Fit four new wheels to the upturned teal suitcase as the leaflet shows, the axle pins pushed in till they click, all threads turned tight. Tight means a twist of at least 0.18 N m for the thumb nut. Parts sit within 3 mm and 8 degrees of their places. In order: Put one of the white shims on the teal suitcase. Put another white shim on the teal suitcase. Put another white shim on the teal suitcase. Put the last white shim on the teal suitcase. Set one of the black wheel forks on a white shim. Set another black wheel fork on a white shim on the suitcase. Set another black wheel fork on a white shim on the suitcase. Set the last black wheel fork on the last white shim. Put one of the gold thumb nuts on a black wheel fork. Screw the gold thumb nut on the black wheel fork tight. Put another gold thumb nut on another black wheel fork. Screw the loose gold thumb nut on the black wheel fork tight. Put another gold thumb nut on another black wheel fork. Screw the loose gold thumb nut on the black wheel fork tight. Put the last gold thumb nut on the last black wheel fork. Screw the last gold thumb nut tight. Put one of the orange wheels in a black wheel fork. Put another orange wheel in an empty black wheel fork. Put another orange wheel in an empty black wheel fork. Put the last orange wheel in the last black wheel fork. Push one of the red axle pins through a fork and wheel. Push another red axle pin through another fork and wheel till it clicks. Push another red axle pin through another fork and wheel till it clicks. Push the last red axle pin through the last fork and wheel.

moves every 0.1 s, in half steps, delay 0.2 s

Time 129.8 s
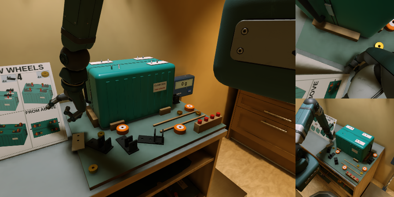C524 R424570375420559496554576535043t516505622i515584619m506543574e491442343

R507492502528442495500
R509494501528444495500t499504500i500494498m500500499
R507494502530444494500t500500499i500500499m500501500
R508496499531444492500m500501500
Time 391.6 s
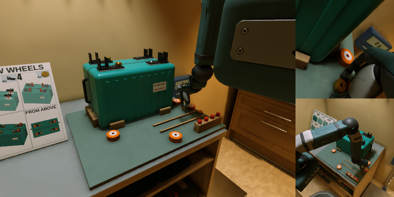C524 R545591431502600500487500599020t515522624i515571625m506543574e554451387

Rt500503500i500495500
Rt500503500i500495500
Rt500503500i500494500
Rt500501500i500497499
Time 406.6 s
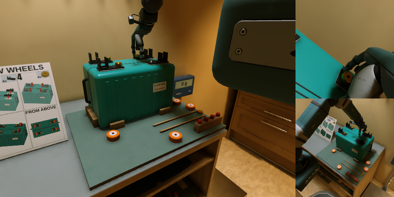C524 R490531448502600497457503590045t515507625i517590625m506544574e532417367

R525500479i498498500
R513500483i499496501
Ri500493501
Ri500494501
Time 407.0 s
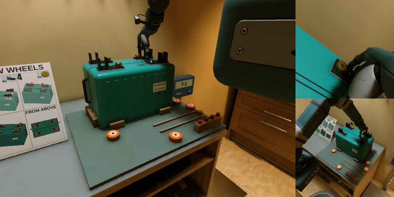C524 R495531445501600497459503591046t515507625i515591625m506544574e535414366

Ri500495500
R497500499
R496500487500498500500i501498500
R492500475500496500500
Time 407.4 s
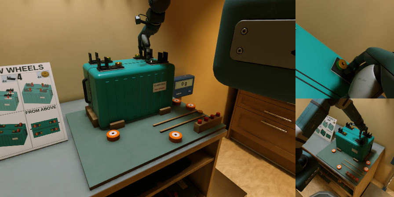C524 R495531445501600497459503591043t515507625i514586625m506544574e535414366

R483500474500494500500
R472500480500494500500i502499500
R465500495500494500500
R463500510i502504500
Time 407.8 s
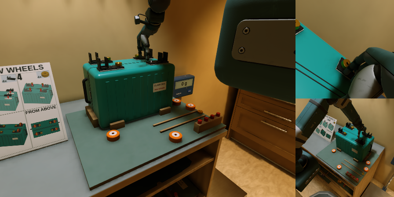C524 R493531441501600497457503590042t515507625i514582625m506544574e534413364

R472500524i502506500
R484500533i501509500
R501500534500502500500i500510500
R517500530500504500500i499508500
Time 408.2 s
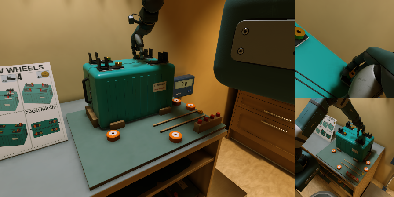C524 R487531444502600497455503589041t515507625i517583626m506544574e531416366

R527500518500506500500i498505500
R531500504500506500500
R530498490i498499500
R526500476500502500500i499497500
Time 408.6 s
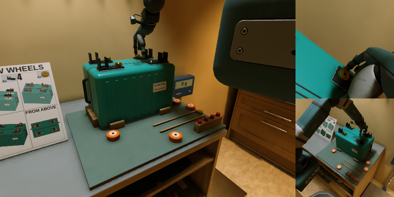C524 R492531448501600497458504591046t515507625i516592626m506544574e533417367

R516500467i499495500
R506500460500498500500i500494500
R486500465500494500500i501493500
R467498477500492500500i501496500
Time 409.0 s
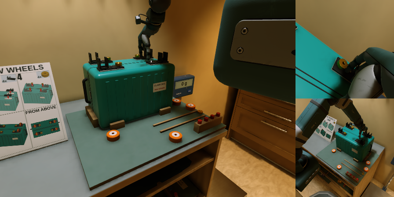C524 R496531442501600497459503591045t515507625i514589625m506544574e535413365

R459500497500492500500i501500500
R460502513
R473500526
R487498532
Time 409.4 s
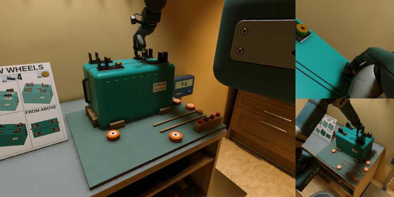C524 R488531441502600497454503589043t515507625i515586625m506544574e532414364

R506500532500504500500
R522500528500506500500
R536500519500508500500i499500500
R542500511500508500500
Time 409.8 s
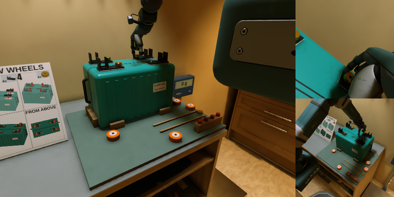C524 R488531447502600497456503590044t515507625i517588625m506544574e532417367

R531500504
R515500499i499496501
Ri500499500
hold
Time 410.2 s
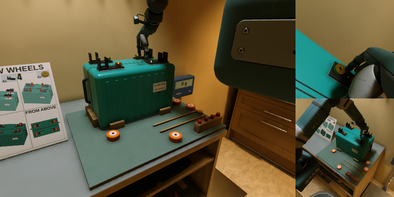C524 R494531448501600497459503591044t515507625i515587625m506544574e534416367

hold
hold
hold
R500500500
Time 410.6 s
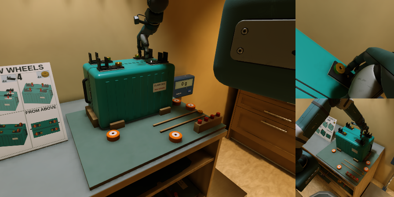C524 R494531448501600497459503591044t515507625i515586625m506544574e534416367

R503500501
hold
hold
hold
R509500489
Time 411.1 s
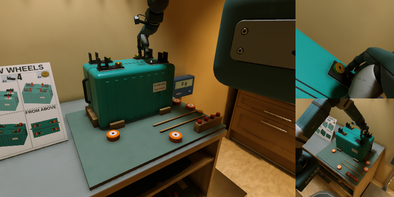C524 R494531449501600497459503591044t515507625i515586625m506544574e534416367

R518500477
R511498465
R497498459500498500500
R480500465500494500500
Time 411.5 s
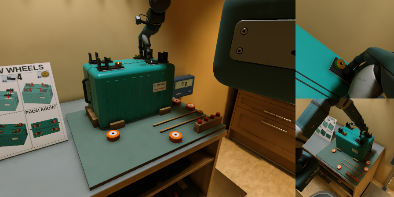C524 R496531444501600497459503591044t515507625i515587625m506544574e535413366

R467500477499492498500
R461502496497494499500
R460502513500496500500
R471500527
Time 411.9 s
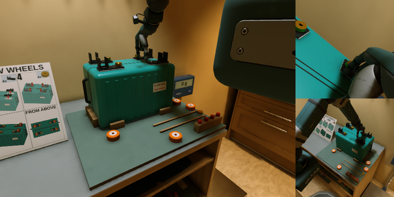C524 R491531439502600497455504589043t515507625i515586625m506544574e533412364

R486498532
R508500531500504500500
R525500530500506500500i500501500
R537500523500508500500
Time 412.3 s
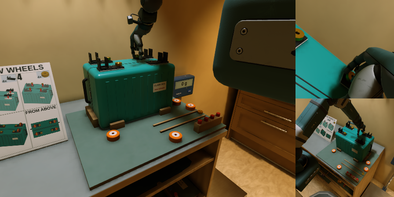C524 R487531445502600497455503589043t515507625i516586625m506544574e531416366

R544500512500508500500
R539500504500506500500
R519500500i499496501
R493500511i500499500
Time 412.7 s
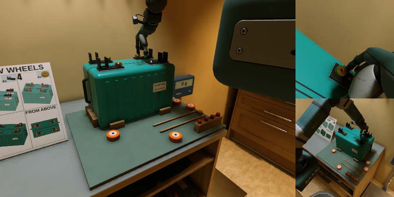C524 R495531448502600497459504591044t515507625i515588625m506544574e534416367

R473500520500498500500
R460500507500494500500
R455500486500492500500
R469500466500492500500
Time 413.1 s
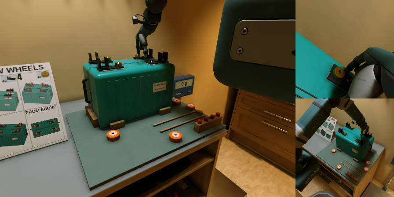C524 R490531451502600497458504590044t515507625i515586625m506544574e533418368

R490500459
R506498481
R516498509500504500500
R525500523500506500500
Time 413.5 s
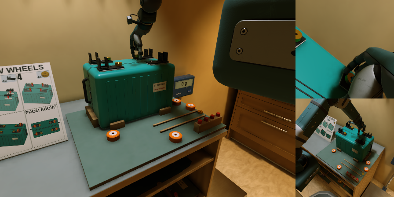C524 R487531444502600497454503589044t515507625i515587625m506544574e531416366

R534500525500508500500
R533500516
Ri497497500
Ri498496501
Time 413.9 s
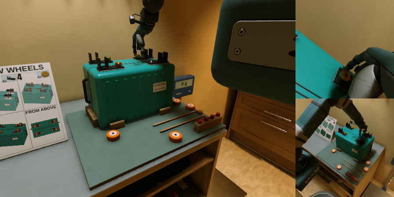C524 R491531448502600497458503591045t515507625i516590625m506544574e533417367

Ri499497501
R500502500
hold
Ri501497500
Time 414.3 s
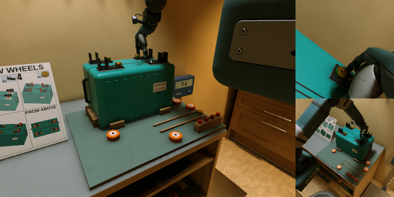C524 R492531449502600497458503591044t515507625i514587626m506544574e533417367

R499502498
hold
hold
R498502507505490496500t500503500i501501500
R497504516511480490500i501502500
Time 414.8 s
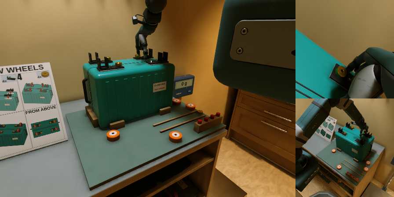C524 R492531449502600497458503591044t515507625i514587626m506544574e533417367

R493504517515476489500t500503500
R491504511517474488500t500503500
R490502508517474488500t500503500i500501500
R491500503516474486500t500503500i500501500
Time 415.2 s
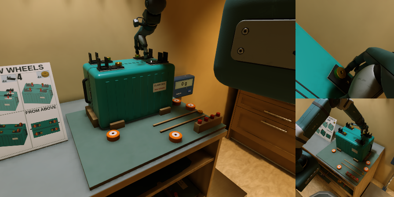C524 R491532451508600506447499585042t515509625i515588626m506544574e533418368

R491500503516476486500t500503500
R491502503517476488500t500503500i500502500
R490502501516476486500
R489502499516476486500t500503500
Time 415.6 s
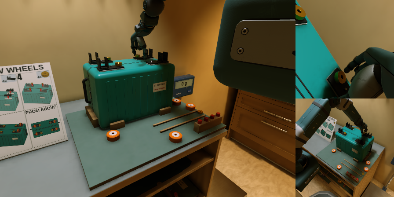C524 R490532453515597521432495573039t515513625i515589626m506544574e531419368

R489500498518476485500t500498500
R489500498518476485500t500504499i500494500m500500499
R489500498518476485500t500502500i500497500m500500501
R490502495518478485500i500497500m500500501
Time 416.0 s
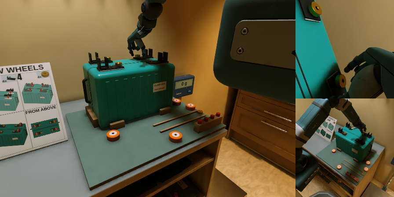C524 R488532453520591536419494559038t515514625i515591626m506544574e530419367

R491502492518478485500t500502500i500497499
R493502492518478485500t500502500i500497500
R500502494518480485500t500502500i500496500m500500499
R506500498518482485500t500503500i500495500
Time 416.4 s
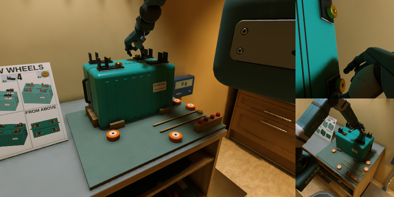C524 R486532453522583551410497544032t515517624i515585625m506544575e528419367

R506500500511490490500t500503500
Rt500503500i500495500
R502500499500500500500t500498500i500495500
Rt500497500i500495500
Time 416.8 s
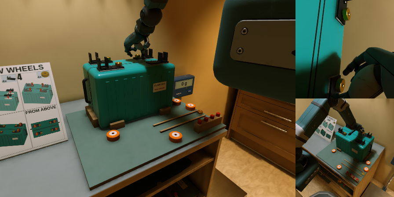C524 R487532453523575562406500534027t515520624i515580625m506544574e528419367

R500500500i500495500
Ri500495500
Ri500495500
Ri500495500
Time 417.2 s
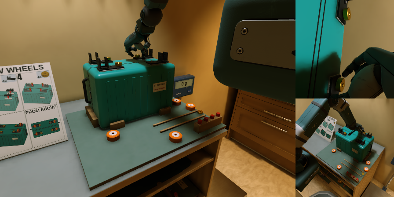C524 R487532453523575562406500535026t515518624i515574625m506544574e528419367

Ri500495500
R500498500i500495500
Ri500495500
Ri500494500
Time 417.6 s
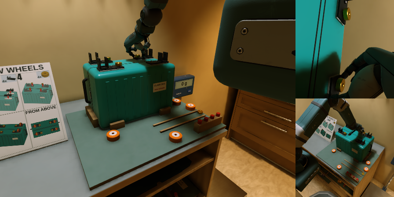C524 R487532453523575561406500535024t515517624i515568626m506544574e528419367

Ri500495500
Rt500503500i500497499
Rt500511499i501490497m500500498
Rt501519496i502483494m500500497
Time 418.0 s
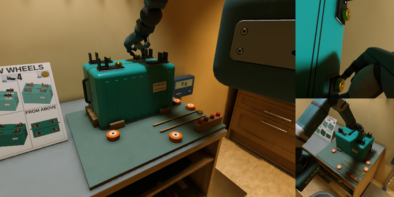C524 R486531453523575562406500535021t515518624i515564626m506544574e528419366

Rt501520495i503480493m500500497
Rm500500497
Rt502516496i504479493m500500497
Rm500500497
Ri503479492m500500497
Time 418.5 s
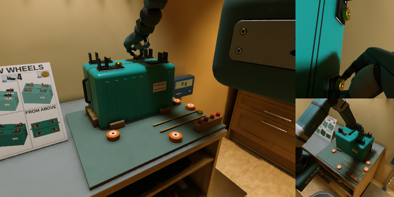C524 R486532453523575562406500535010t515528623i515561625m506544570e528419367

Rm500500497
hold
Rm500500497
hold
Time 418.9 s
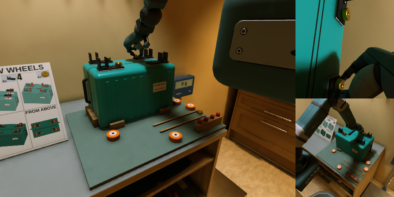C524 R486531453523575562406500534010t515527624i515561625m506544566e528419366

R504498501489508504500
R503496503478516510500m500501498
R504496505473522513500
R504496505473524513500
R506496504475526515500
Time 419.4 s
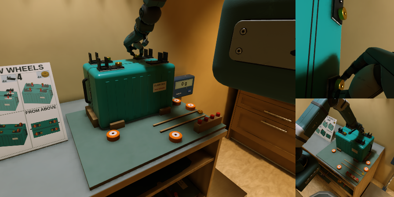C524 R486531453524582552409500541011t515527624i515561625m506545563e529419367

R506498504477526514500
R506498504484518510500
hold
Rt506518495i504481493
